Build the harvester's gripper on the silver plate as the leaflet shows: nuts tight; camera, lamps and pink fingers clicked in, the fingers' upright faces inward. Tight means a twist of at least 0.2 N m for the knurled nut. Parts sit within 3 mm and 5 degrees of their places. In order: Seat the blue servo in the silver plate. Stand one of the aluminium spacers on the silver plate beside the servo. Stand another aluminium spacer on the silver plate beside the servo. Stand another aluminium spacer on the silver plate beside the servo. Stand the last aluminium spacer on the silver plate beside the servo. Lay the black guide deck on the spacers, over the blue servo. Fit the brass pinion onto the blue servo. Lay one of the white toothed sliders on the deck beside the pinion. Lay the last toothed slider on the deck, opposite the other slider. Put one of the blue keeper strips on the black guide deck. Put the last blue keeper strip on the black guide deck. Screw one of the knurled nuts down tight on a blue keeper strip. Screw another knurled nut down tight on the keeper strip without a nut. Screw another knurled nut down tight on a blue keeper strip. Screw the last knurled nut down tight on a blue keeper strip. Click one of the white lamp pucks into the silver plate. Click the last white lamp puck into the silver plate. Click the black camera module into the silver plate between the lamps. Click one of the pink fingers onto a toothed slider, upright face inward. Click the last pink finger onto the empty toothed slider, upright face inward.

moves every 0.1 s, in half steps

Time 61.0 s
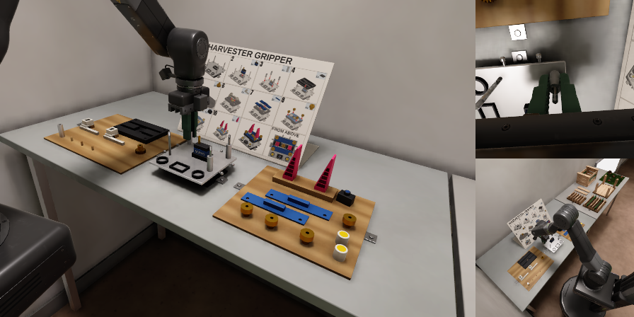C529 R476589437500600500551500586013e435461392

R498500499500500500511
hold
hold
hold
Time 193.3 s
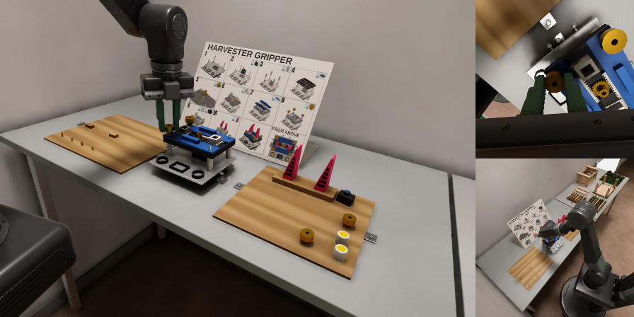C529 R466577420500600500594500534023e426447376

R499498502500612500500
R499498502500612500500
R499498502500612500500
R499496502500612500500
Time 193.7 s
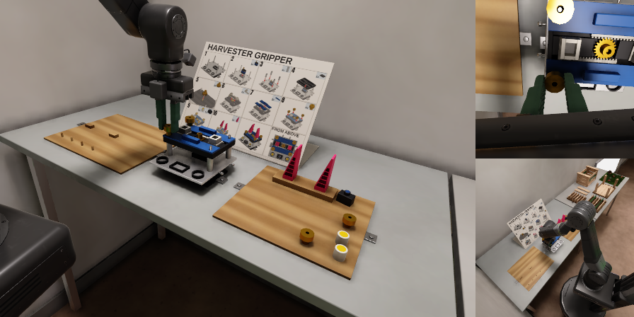C529 R466577420500600500589500454023e426447376

R500496500500614500500
R500496500500614500500
R502496501500612500500
R502496501500612500500
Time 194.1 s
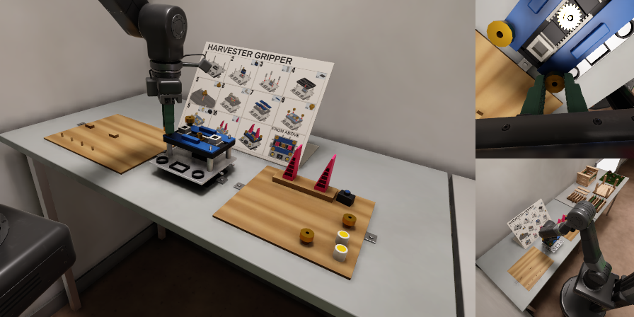C529 R466577420500600500525500403023e426447376

R502496501500612500500
R502496501500612500500
R502496501500612500500
R501496498500614500500
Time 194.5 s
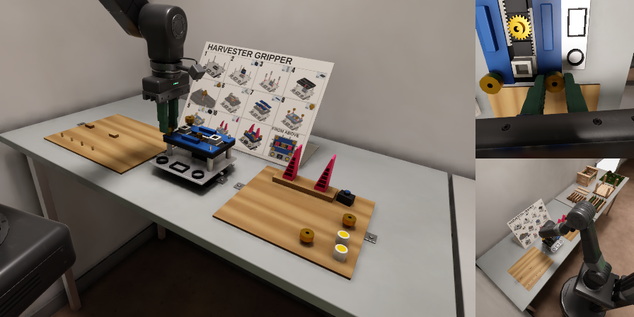C529 R466577420500600500445500417023e426447376

R501496498500614500500
R501496498500612500500
R501496498500612500500
R501496498500612500500
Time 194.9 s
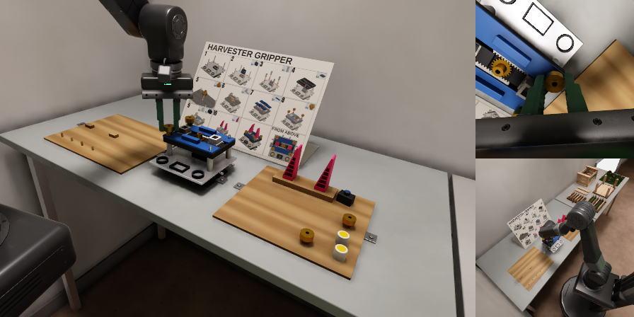C529 R466577420500600500401500486023e426447376

R501496498500606500511
R501496498500566500500
R499496498500524500500
hold
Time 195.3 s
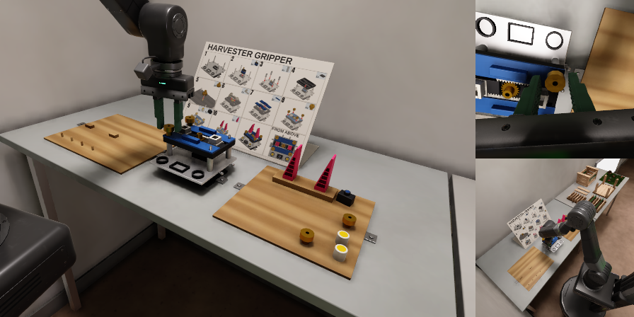C529 R466577420500600501403500526034e426447375

R499500498500492500500
R499500498500454500500
R499498498500412500500
R498498499500392500500
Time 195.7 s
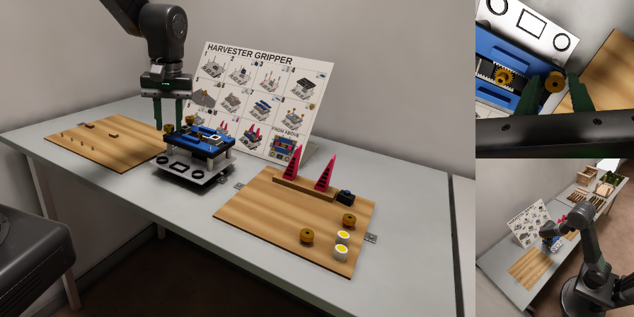C529 R466577420500600500402500482034e426447375

R498498499500388500500
R499500498500388500500
R499500498500388500500
R501498498500388500500
